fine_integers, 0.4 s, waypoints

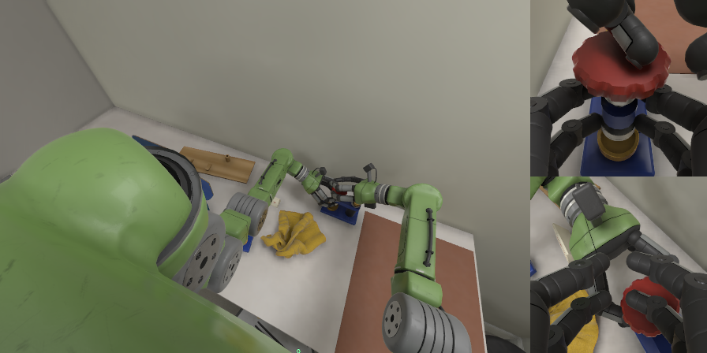R 574 116 1027, 7 81 -58, 93 -26 -24, 13, tips 18 -14 146, 18 14 147, -18 13 146, -18 -14 146. L 592 101 943, 20 -89 -41, -97 -22 0, 16, tips 19 15 144, 18 -17 145, -18 -21 147, -18 22 146. Base. Head 39 53. Camera 90 47 1644, 47 38 -80, 63 -78 0
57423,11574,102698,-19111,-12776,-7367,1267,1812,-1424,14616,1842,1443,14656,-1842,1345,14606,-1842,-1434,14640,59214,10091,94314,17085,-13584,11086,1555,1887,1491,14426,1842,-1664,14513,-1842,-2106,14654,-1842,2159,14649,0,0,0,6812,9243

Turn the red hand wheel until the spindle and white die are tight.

59432,11762,101958,-18702,-13431,-7583,1281,1812,-1434,14617,1842,1475,14668,-1842,1898,14889,-1842,-1466,14651,59265,10079,94234,17071,-13600,11057,24,1788,1196,14330,1842,-658,14212,-1842,-655,14155,-1842,617,14153,-5,10,7,6808,9243
